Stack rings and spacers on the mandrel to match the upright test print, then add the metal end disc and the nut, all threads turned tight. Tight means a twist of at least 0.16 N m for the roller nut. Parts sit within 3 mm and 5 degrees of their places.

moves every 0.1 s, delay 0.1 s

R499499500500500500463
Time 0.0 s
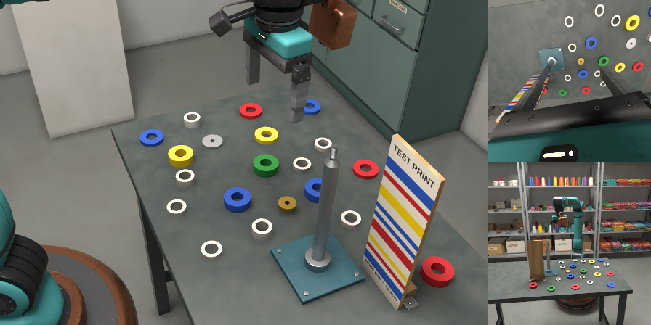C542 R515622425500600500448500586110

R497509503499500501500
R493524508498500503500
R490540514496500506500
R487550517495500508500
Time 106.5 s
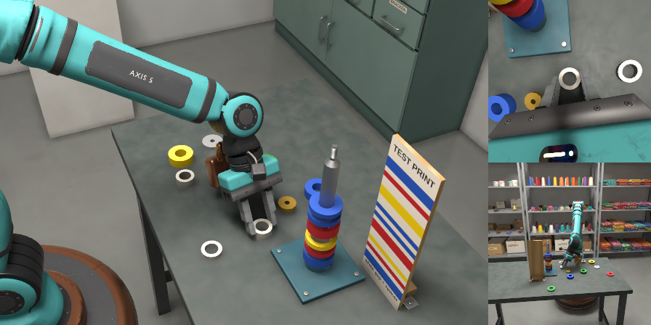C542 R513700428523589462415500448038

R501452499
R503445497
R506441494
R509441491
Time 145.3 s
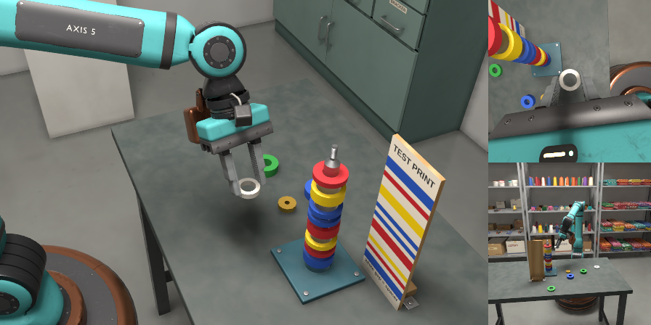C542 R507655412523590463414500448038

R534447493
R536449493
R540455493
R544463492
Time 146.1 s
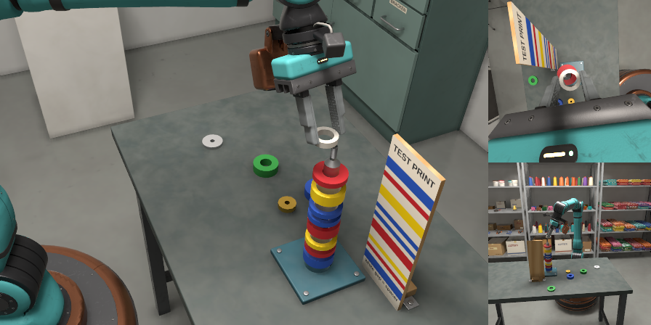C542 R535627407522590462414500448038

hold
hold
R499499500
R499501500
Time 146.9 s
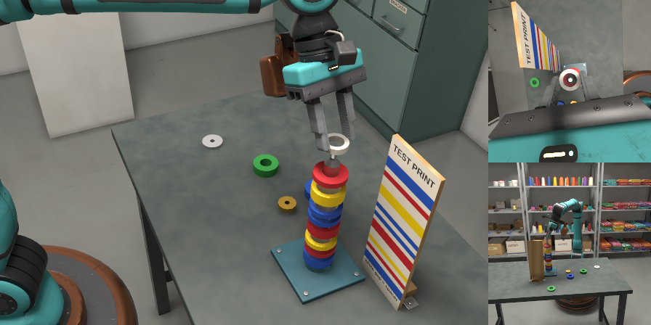C542 R538630406523590462414500448038

R498522501
R498520500
R498517500
R499512500500500500519
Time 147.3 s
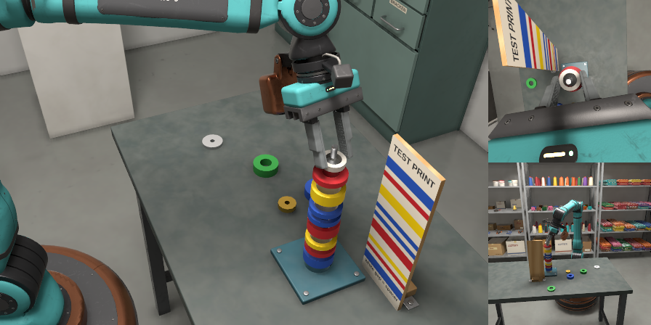C542 R538639406523590462414500448038

hold
hold
R498499501
hold
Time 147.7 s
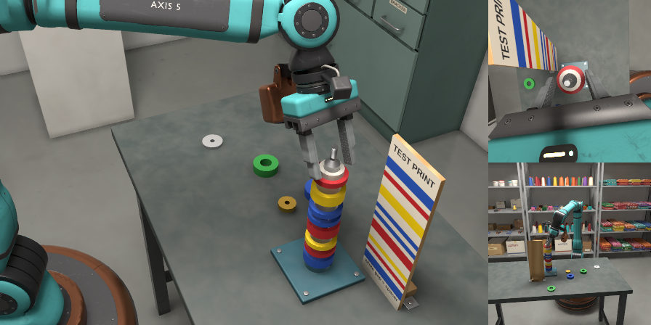C542 R538642406523590462414500448057

hold
R499498500
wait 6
R498499501
hold
hold
hold
R491496513500500500516
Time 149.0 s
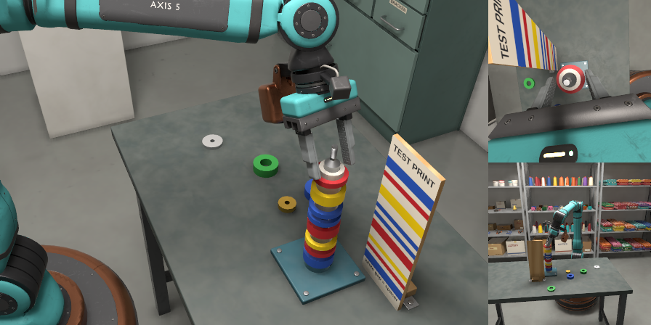C542 R538643407523590462414500448057

R484495525
R481497533
R485504532
R495519532
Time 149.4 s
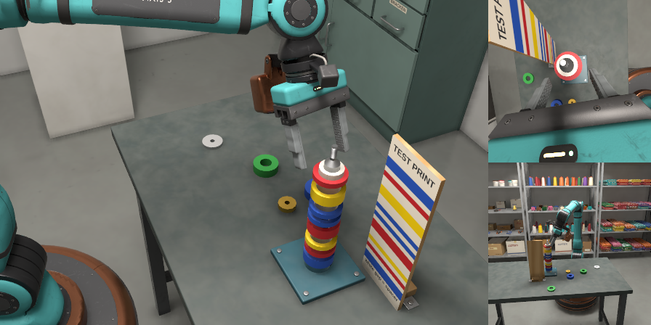C542 R534642414523590462414500449073

R502533533
R507543534
R509546535
R509546535
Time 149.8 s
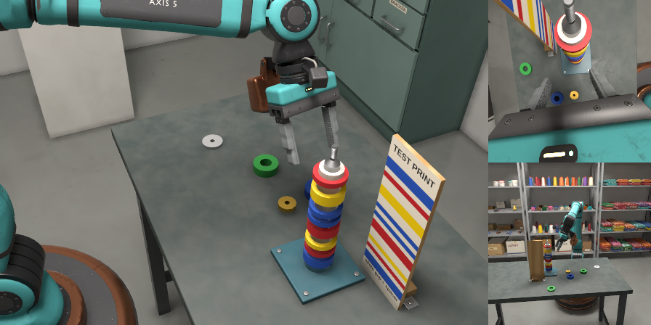C542 R534652426523590462414500449073

R509546534
R510547534
R510547535
R510547535
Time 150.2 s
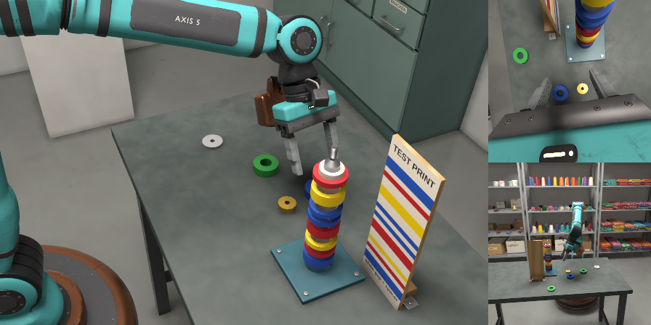C542 R538670439523590462414500449073

R509545534500499499500
R508540530
R507533524
R504519515
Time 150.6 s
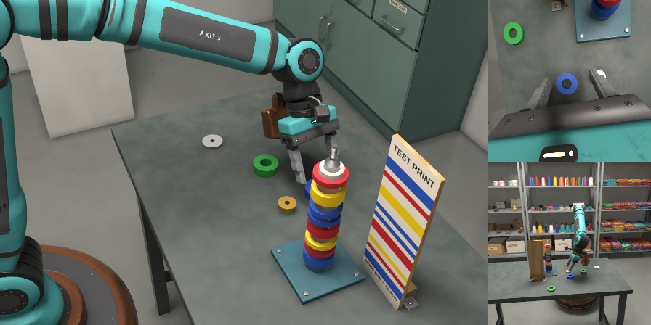C542 R542687451523589461414500448073

hold
hold
hold
hold
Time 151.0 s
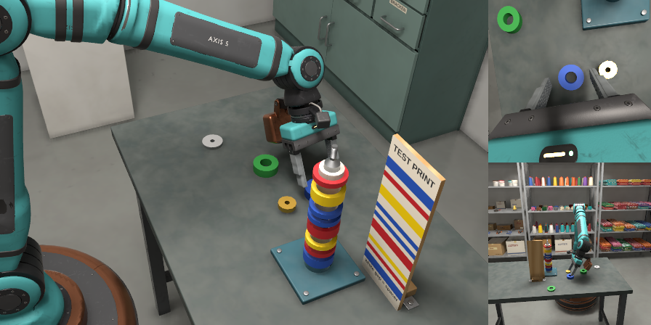C542 R543693455524589462415500448073

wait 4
R500498499
hold
hold
R499499500
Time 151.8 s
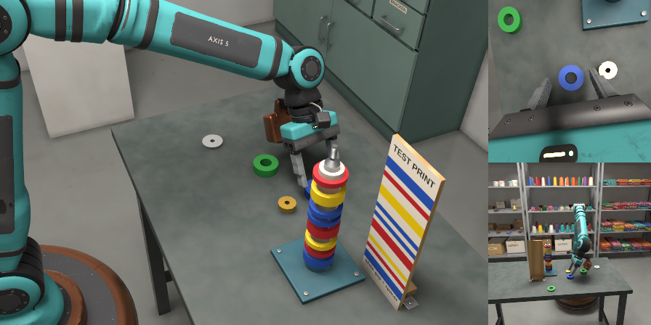C542 R543692455523589462415500448073

hold
R499504501
R499514501
R499520501
R499519500
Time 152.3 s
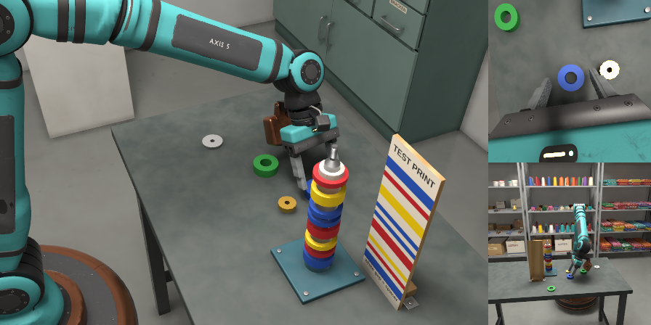C542 R543696455523589462415500448073

R498511500
R498504500
hold
hold
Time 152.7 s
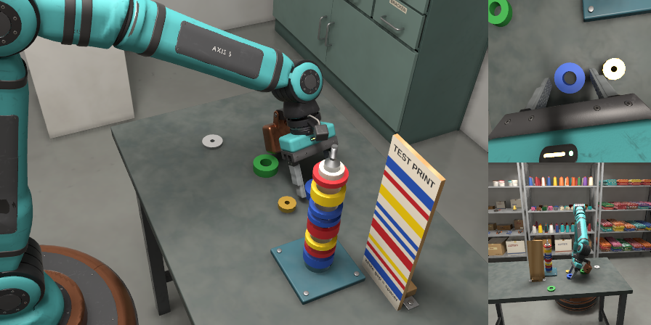C542 R543700455523589462415500448073

R500499500500500500472
hold
hold
hold
hold
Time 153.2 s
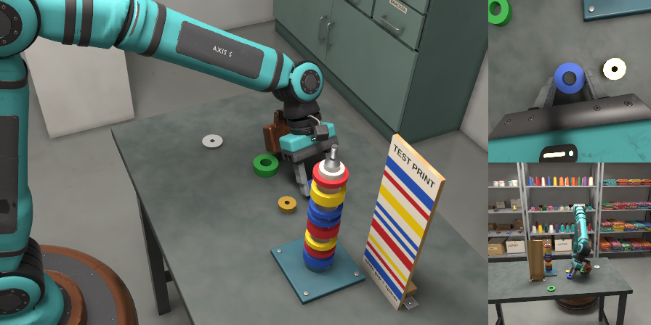C542 R543700455523589462415500448054

hold
R499483500
R499465499
R498448494
R497442488
R497439481
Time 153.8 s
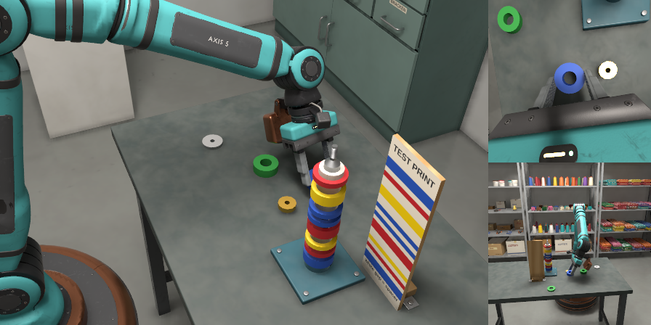C542 R543690455523589462415500448054

R496440476
R496441473
R496442471
R496442470
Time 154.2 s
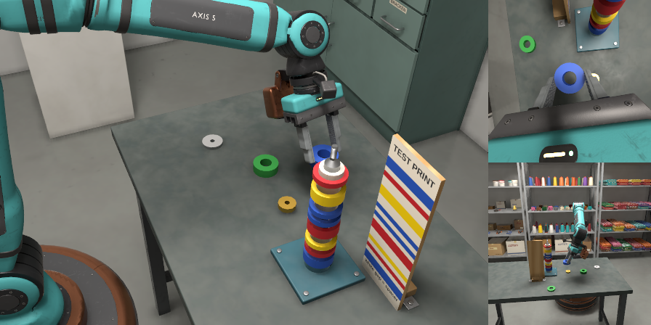C542 R542668446523590462415500448054

R496443469
R495444468
R495444467
R495445467
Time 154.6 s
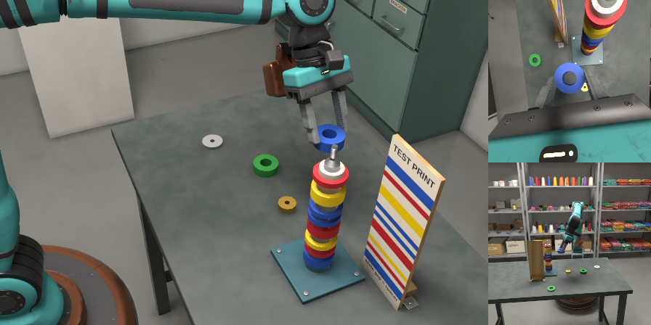C542 R541647435523590462415500448054

R495447465
R495455459
R494467454
R494484455
